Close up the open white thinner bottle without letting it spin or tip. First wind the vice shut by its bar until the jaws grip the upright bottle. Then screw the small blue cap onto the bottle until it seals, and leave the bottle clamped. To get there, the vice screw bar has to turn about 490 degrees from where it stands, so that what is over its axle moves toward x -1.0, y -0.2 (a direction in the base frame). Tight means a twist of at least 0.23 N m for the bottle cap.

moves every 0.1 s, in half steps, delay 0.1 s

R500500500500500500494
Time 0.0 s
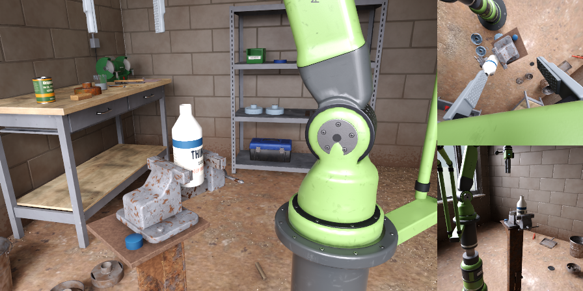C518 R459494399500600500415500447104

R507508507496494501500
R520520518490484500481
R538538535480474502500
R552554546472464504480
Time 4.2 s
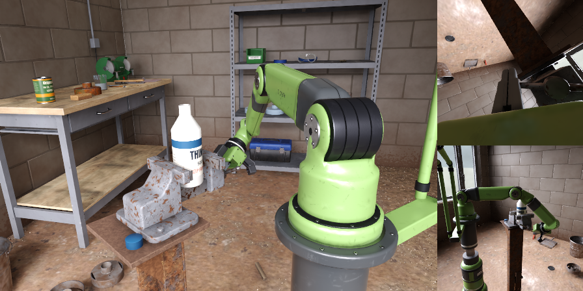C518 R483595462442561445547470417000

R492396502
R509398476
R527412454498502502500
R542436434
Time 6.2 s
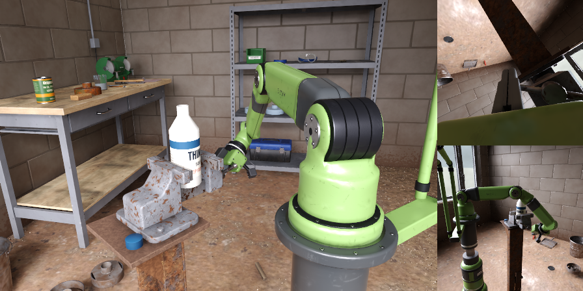C518 R484599459443561445547470417000

R482398514
R501398485498502502500
R519406461496502503500
R535424440496502503500
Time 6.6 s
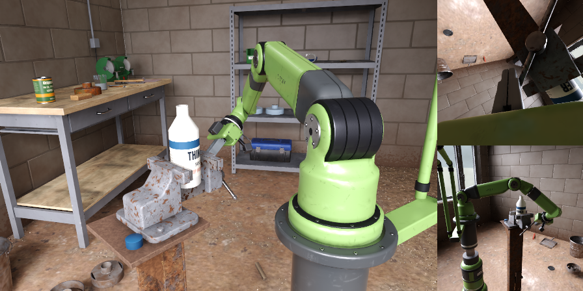C518 R483577459442560446547470417000

R546448425
R548472417
R561510418500500498500
R556540427
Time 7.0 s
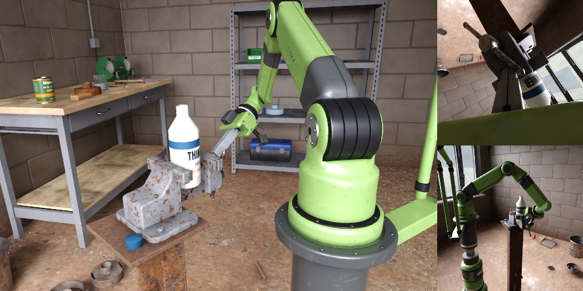C518 R492571445441560446546471416000

R547562439
R535570460500498498500
R520560478
R510542490502498498500
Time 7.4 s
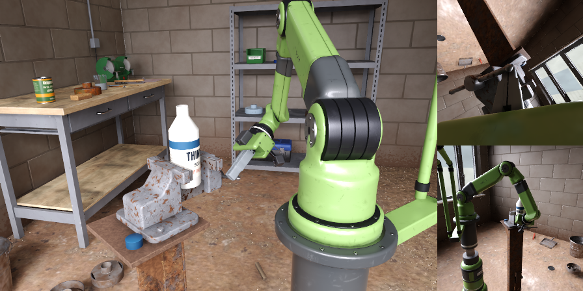C518 R500583434441560446546471416000

R504520497
hold
hold
R513484503499500496500
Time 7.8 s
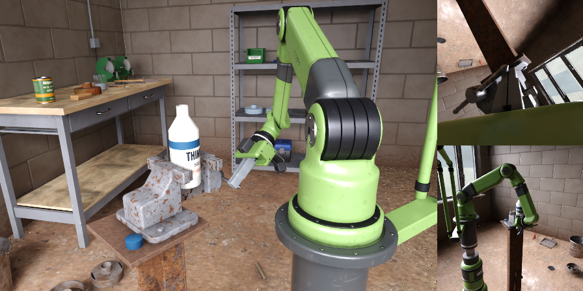C518 R501587433442561446547471416000

R526464499498502490500
R536452468496506472500
R533454432495508454510
R498460411500512451508
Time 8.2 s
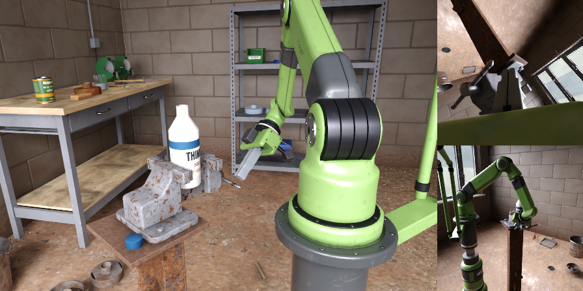C518 R507579429449568446539463416000

R456466407506512458516
R434472405512512467500
R428478407515508472526
R427486405518504476500
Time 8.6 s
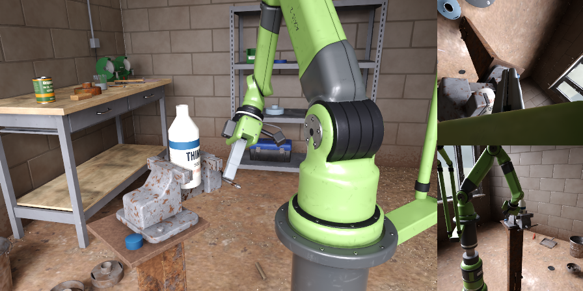C518 R496572406469584456518460410002

R425492405521496481534
R420500410525482485500
R415506424530466488520
R403512455535448491500
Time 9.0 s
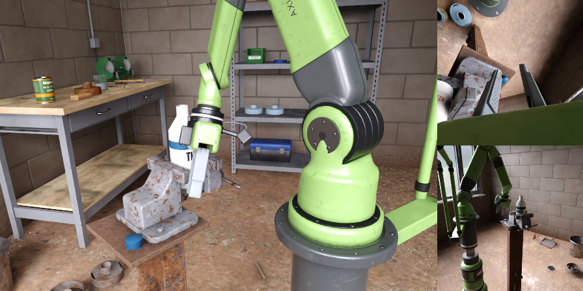C518 R481571390483593469522473406038

R389516486540434494507
R389524517538432494500
R401532537535440493500
R435540534524462495500
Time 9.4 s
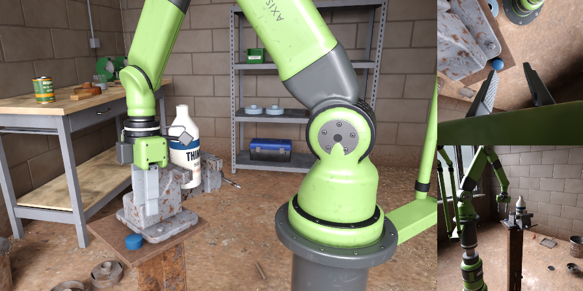C518 R459575389498600492562495422050

R469542517512484500500
R489530506504494501500
R496514503
hold
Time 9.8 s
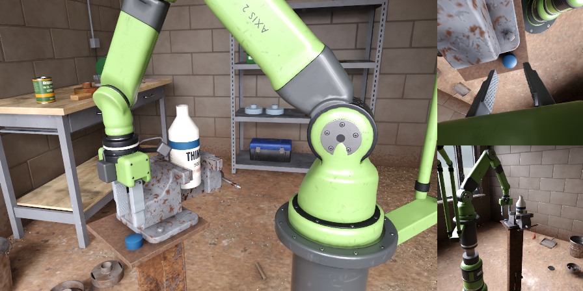C518 R453583392500600500571500430050

R500502500
hold
hold
R500518500
R500538502
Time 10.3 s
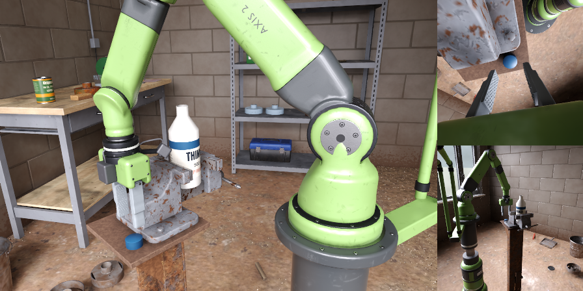C518 R453583392500600500571500430050

R502550502
R502552500
R500542500
R500530500
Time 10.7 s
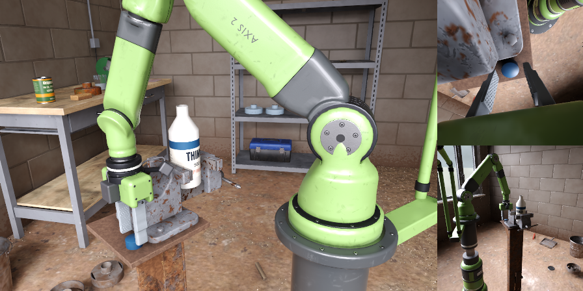C518 R453594392500600500571500430050

R500514500
hold
R500500500
R500500500500500500460
R500500500500500500460
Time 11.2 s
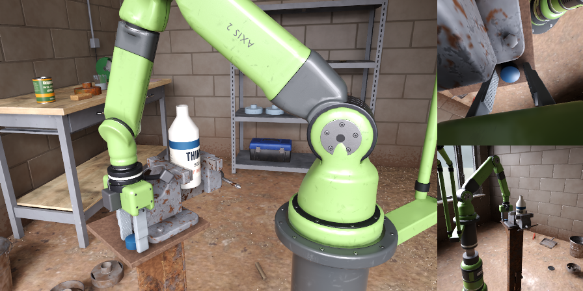C518 R453596392500600500571500430050

R500500500500500500460
R500500500500500500460
R500500500500500500466
hold
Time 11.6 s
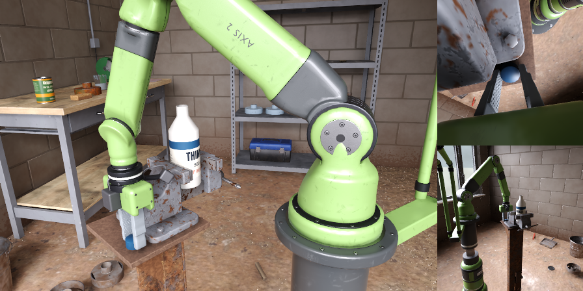C518 R453596392500600500571500430034

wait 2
R500478500
R498454500500498500500
R496426501500488502500
R496408501502478502500
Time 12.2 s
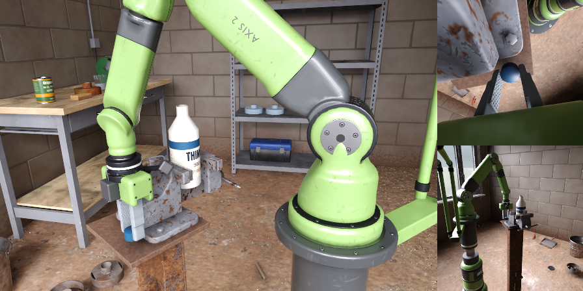C518 R453590392500600500572500431033

R497394507504466501500
R500388518504458501500
R509390533504462499500
R519394543502470498500
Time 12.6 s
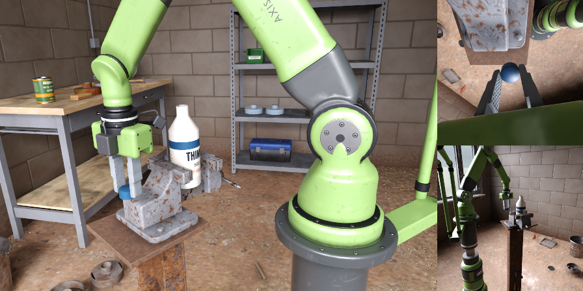C518 R453567395498600503588503452033

R527400552499478496500
R534404556497482496500
R539408561495484497500
R544414564496484499500
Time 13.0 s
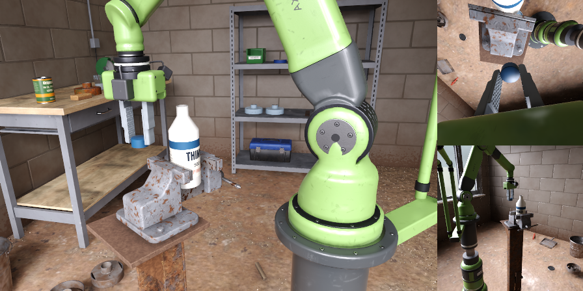C518 R460543407499600501595501468033

R551420569496480499500
R554430573496476499500
R551448577498470500500
R546468576502466500500
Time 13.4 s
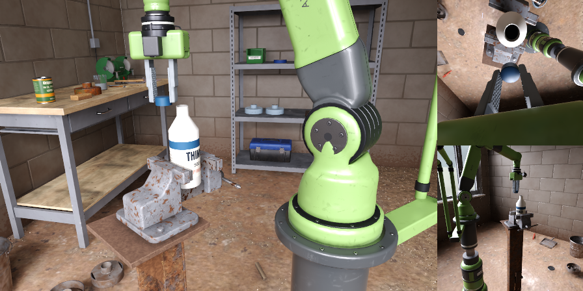C518 R470529421499600498598500482033

R533490559504470499500
R521506541504478499500
R508512521502488500500
R501510506
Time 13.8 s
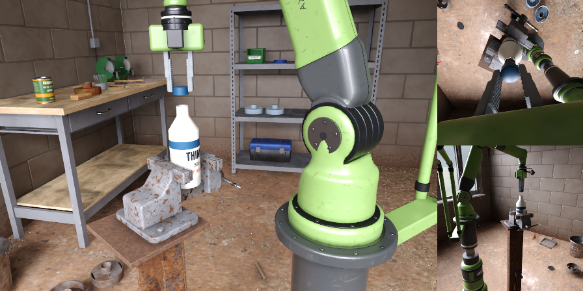C518 R476527432500600500600500502033

hold
hold
hold
R500502500
R500506500
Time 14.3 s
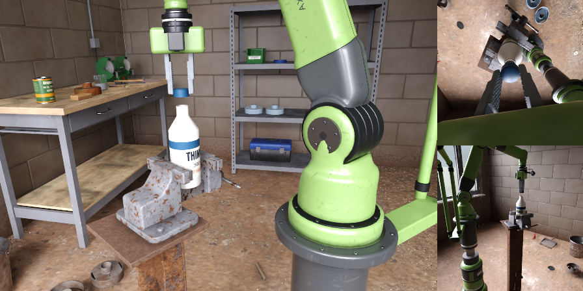C518 R476528432500600500600500502033

R500510500
R500510500
R500510500
R500510500
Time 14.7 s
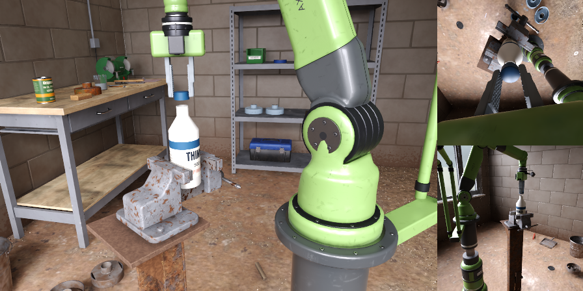C518 R476530432500600500600500502033

R500510500
R500510500
R500510500
R500510500
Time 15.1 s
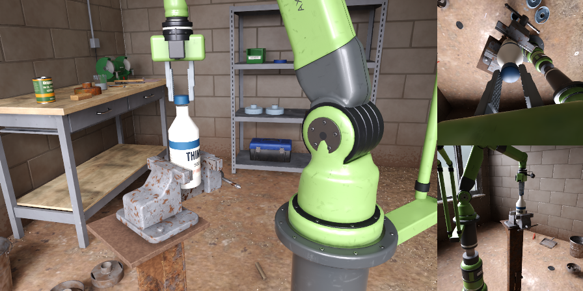C518 R476532432500600500600500502033

R500510500
R500510500
R500510500
R500510500
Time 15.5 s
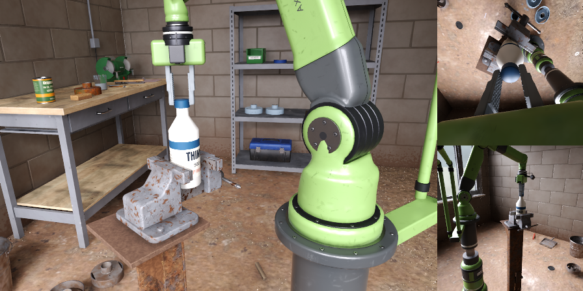C518 R476535432500600500600500502033

R500510500
R500510500
R500510500
R500500500
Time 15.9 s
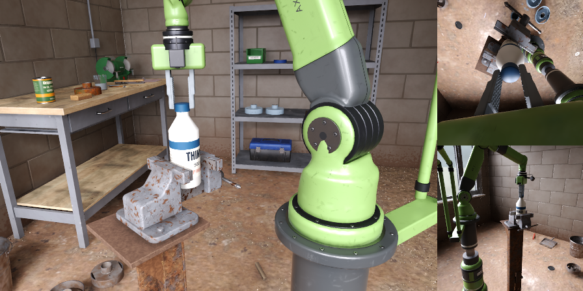C518 R476536432500600500600500502033

hold
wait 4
R500500500500528500500
R500500500500560500500
R500500500500586500500
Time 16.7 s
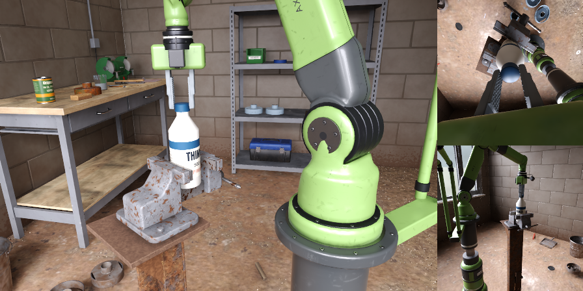C518 R476536432500600500600500494033

R498500500500602500500
R498500500500608500500
R498500500500612500500
R498500500500610500500
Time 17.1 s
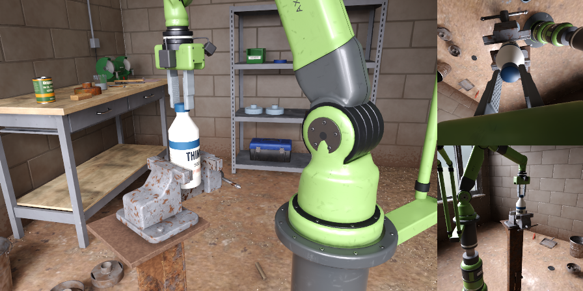C518 R476536432500600500572500430033

R498500500500612500500
R498500500500614500500
R498500500500612500500
R498500502500612498500
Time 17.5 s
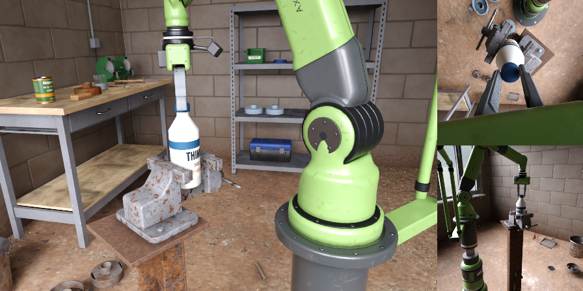C518 R476537432500600500498500400033

R498500502500610498500
R498500502502610500500
R498500502502610500500
R498500502500612500500
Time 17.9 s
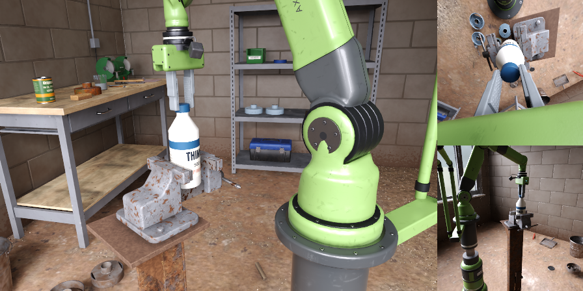C518 R476537432500600500425500434033

R500500502500612500500
R500500502502612498500
R500500502500612498500
R500500502500610500500
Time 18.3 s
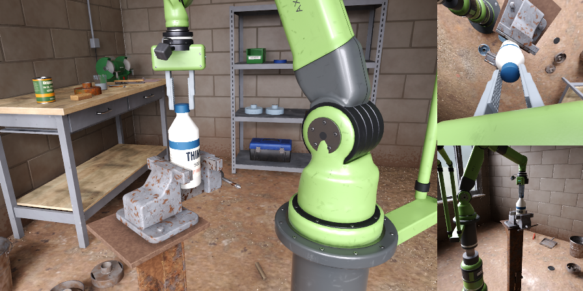C518 R476537432500600500402500520033

R500500502500610498500
R500500502500602498500
R500500502500592498500
R502500502500576498500
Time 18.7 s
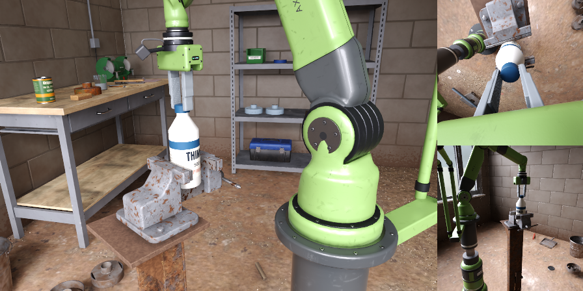C518 R476537432499600500444500583033

R502500502500560498500
R502500502500544498500
R502500502500532500500
R502500502500518500500
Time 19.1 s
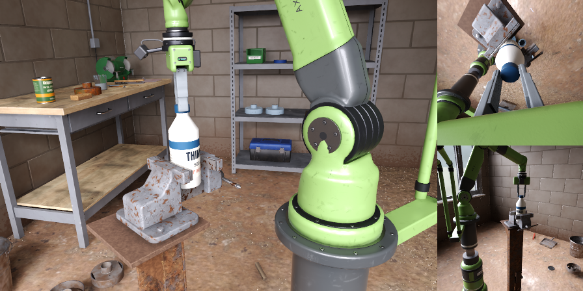C518 R476537432500600500478500598033

hold
hold
R502500500498502498519
hold
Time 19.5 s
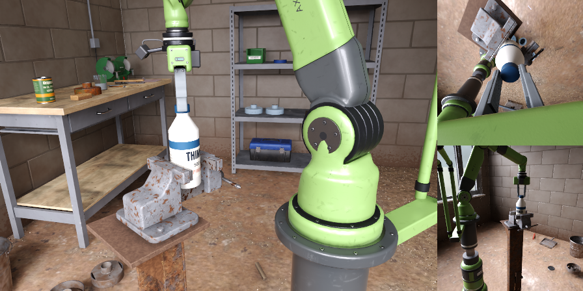C518 R476537432500600501485499599033

hold
R500500500500502500500
hold
R500500500
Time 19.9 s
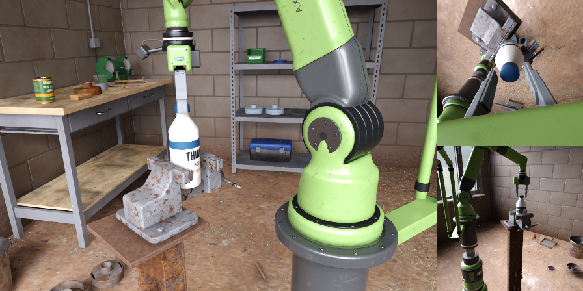C518 R476537432500600500487500599052

R500496500500500500504
R500476500
R500450500500500500508
R500424500
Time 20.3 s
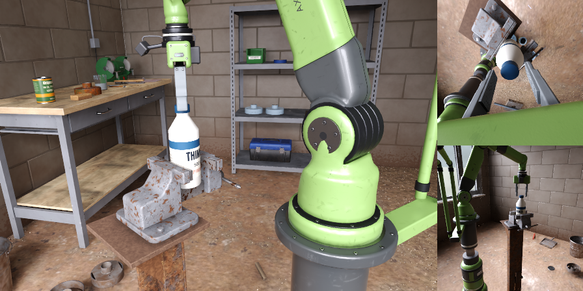C518 R476533432500600500487500599059

R500412500500500500504
R500422500
R500442500
R500472500
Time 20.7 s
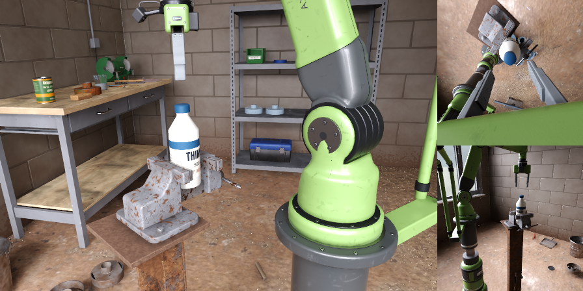C518 R476517433500600500487499599067

R500492500
hold
hold
hold
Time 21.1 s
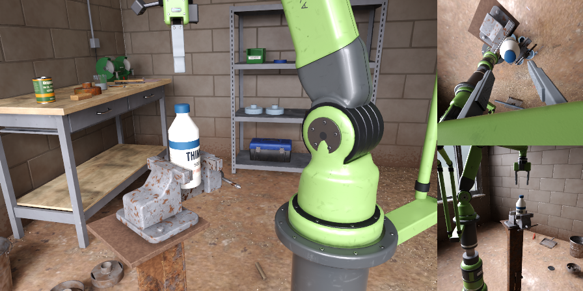C518 R476514432500600500487500599067

hold
hold
hold
hold
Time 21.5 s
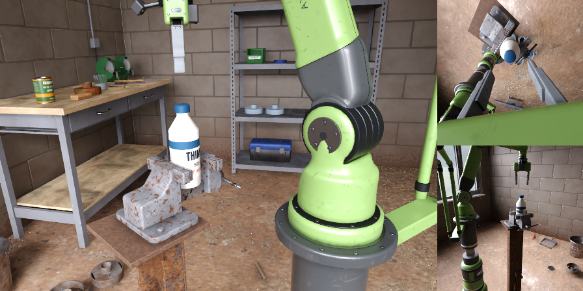C518 R476514432500600500487500599067

hold
hold
hold
hold
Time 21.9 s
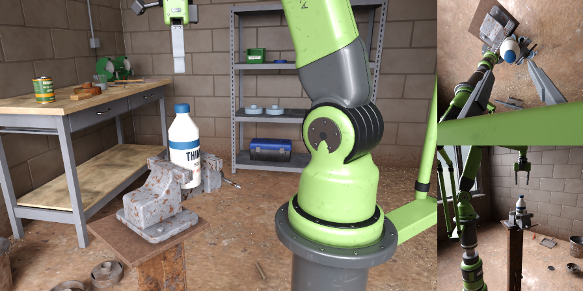C518 R476514432500600500487500599067

done
